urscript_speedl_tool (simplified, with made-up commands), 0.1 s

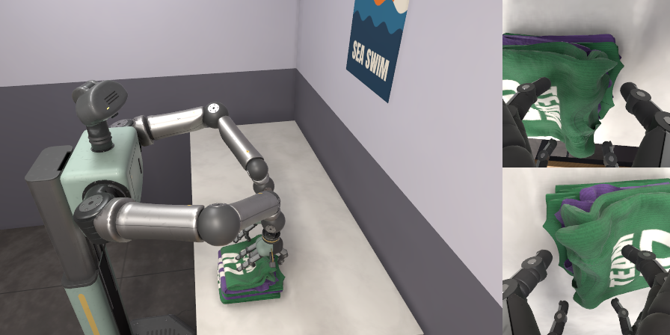R 43 986 905, -7 98 16, -99 -4 -15, 79, tips 0 -49 145, 23 103 129, 0 48 146, -23 102 129. L 26 986 1035, -4 100 -6, 99 4 14, 79, tips 0 49 145, 23 -102 130, 0 -48 147, -23 -102 129. Base. Camera 1939, -1 54 84, 100 1 0

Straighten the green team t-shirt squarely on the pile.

right: speedl(in_tool([-0.004, 0.009, -0.044, -0.26, 0.04, 0.01]), a=5)
right: rq_move(94)
right: set_thumb([0.000, 0.000, 0.000])
right: set_index([0.000, 0.000, 0.000])
right: set_middle([0.000, 0.000, 0.000])
right: set_ring([0.000, 0.000, 0.000])
left: speedl(in_tool([-0.006, -0.008, -0.040, 0.19, -0.02, -0.01]), a=5)
left: rq_move(94)
left: set_thumb([0.000, 0.000, 0.000])
left: set_index([0.000, 0.000, 0.000])
left: set_middle([0.000, 0.000, 0.000])
left: set_ring([0.000, 0.000, 0.000])
set_base([0.000, 0.000, 0.00])
